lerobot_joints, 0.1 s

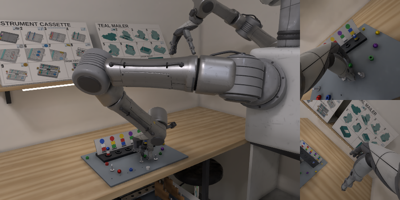R joints 102 65 -56 106 -95 97 -117, 545 -140 451, 0 0 -100, 100 0 0, 104, tips 9 -10 133, 25 112 135, 7 113 135, -11 113 131. L joints 86 52 -126 127 11 -59 122, 542 131 12, 2 0 -100, -98 17 -2, 12, tips 16 -30 123, 18 -71 124, 6 -47 80, -11 -44 71. Torso joints 747. Base. Camera -158 824 497, 67 -70 -23, -73 -69 -2
{"right_j1.pos": 101.8, "right_j2.pos": 65.0, "right_j3.pos": -56.1, "right_j4.pos": 106.1, "right_j5.pos": -95.2, "right_j6.pos": 96.7, "right_j7.pos": -116.7, "right_grip.pos": 100, "right_thumb_x.pos": 8.8, "right_thumb_y.pos": -10.0, "right_thumb_z.pos": 133.1, "right_index_x.pos": 24.9, "right_index_y.pos": 112.3, "right_index_z.pos": 134.9, "right_middle_x.pos": 6.5, "right_middle_y.pos": 112.7, "right_middle_z.pos": 135.3, "right_ring_x.pos": -11.4, "right_ring_y.pos": 113.1, "right_ring_z.pos": 131.3, "left_j1.pos": 85.9, "left_j2.pos": 52.1, "left_j3.pos": -125.7, "left_j4.pos": 127.4, "left_j5.pos": 11.3, "left_j6.pos": -58.8, "left_j7.pos": 122.3, "left_grip.pos": 12, "left_thumb_x.pos": 16.3, "left_thumb_y.pos": -30.3, "left_thumb_z.pos": 122.5, "left_index_x.pos": 17.9, "left_index_y.pos": -70.8, "left_index_z.pos": 123.7, "left_middle_x.pos": 6.4, "left_middle_y.pos": -46.6, "left_middle_z.pos": 79.5, "left_ring_x.pos": -10.6, "left_ring_y.pos": -43.6, "left_ring_z.pos": 71.2, "t1.pos": 746.6, "forward.pos": 0.0, "left.pos": 0.0, "turn_left.pos": 0.0}

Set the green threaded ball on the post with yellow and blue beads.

{"right_j1.pos": 101.8, "right_j2.pos": 64.9, "right_j3.pos": -56.1, "right_j4.pos": 106.0, "right_j5.pos": -95.2, "right_j6.pos": 96.7, "right_j7.pos": -116.8, "right_grip.pos": 100, "right_thumb_x.pos": 8.8, "right_thumb_y.pos": -9.9, "right_thumb_z.pos": 133.1, "right_index_x.pos": 24.9, "right_index_y.pos": 112.2, "right_index_z.pos": 134.9, "right_middle_x.pos": 6.5, "right_middle_y.pos": 112.7, "right_middle_z.pos": 135.4, "right_ring_x.pos": -11.4, "right_ring_y.pos": 113.0, "right_ring_z.pos": 131.4, "left_j1.pos": 86.0, "left_j2.pos": 52.1, "left_j3.pos": -125.7, "left_j4.pos": 127.4, "left_j5.pos": 11.3, "left_j6.pos": -58.8, "left_j7.pos": 122.3, "left_grip.pos": 9, "left_thumb_x.pos": 16.8, "left_thumb_y.pos": -34.3, "left_thumb_z.pos": 122.5, "left_index_x.pos": 17.9, "left_index_y.pos": -67.3, "left_index_z.pos": 123.7, "left_middle_x.pos": 6.3, "left_middle_y.pos": -47.1, "left_middle_z.pos": 79.4, "left_ring_x.pos": -10.6, "left_ring_y.pos": -43.6, "left_ring_z.pos": 71.7, "t1.pos": 746.6, "forward.pos": -0.2, "left.pos": 0.0, "turn_left.pos": 0.0}
